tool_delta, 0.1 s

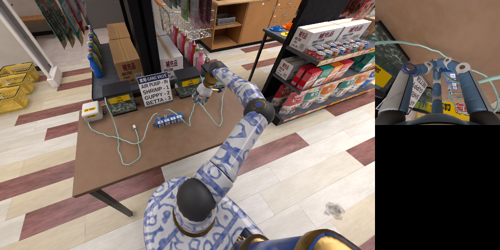R 68 618 708, -28 94 17, -38 5 -92, 6, tips 0 -9 144, 10 1 145, -13 6 146. Camera 1518, 0 77 64, 100 0 0

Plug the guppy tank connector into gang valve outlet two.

R462536510481509526494t500506497i479498488m521490487
